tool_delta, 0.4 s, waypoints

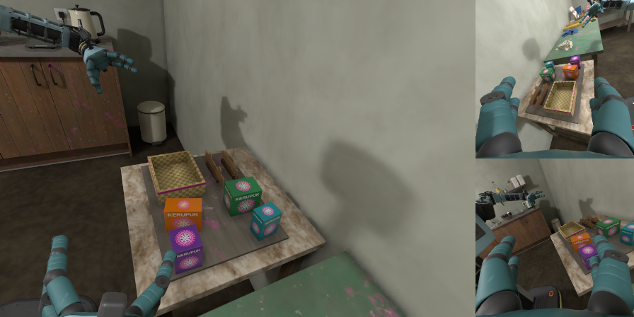R -126 303 176, -22 16 96, 92 35 15, 112, tips 19 -66 131, 19 66 131, -19 66 131, -19 -66 131. L -366 266 782, 74 29 -61, -67 37 -64, 112, tips 19 66 131, 19 -66 131, -19 -66 131, -19 66 131. Base. Camera 1360, 6 57 82, 99 -10 0

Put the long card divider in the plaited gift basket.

R500505500500500500500 L498496504500500500500 B576500501
